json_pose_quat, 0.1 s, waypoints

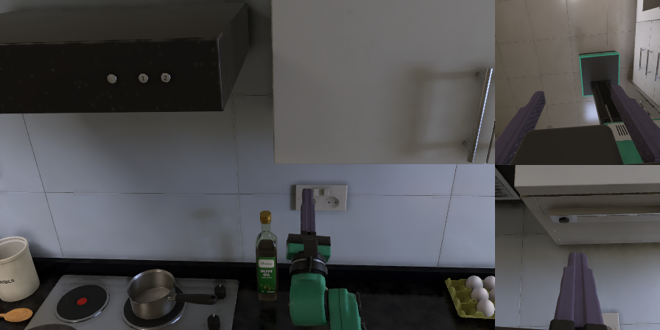R 281 -632 478, -1 -86 50, -99 -5 -10, 0. L 386 198 513, 0 0 -100, 0 -100 0, 80. Camera 315 162 941, 10 -89 -44, -99 -9 -4
{"right": {"position": [0.281, -0.632, 0.478], "rotation": [0.579, 0.328, -0.374, 0.646], "gripper": 0.000}, "left": {"position": [0.386, 0.198, 0.513], "rotation": [0.000, 1.000, 0.000, -0.001], "gripper": 0.080}}

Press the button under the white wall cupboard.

{"right": {"position": [0.291, -0.645, 0.488], "rotation": [0.591, 0.340, -0.305, 0.665]}, "left": {"position": [0.386, 0.197, 0.513], "rotation": [0.000, 1.000, 0.000, 0.000]}}
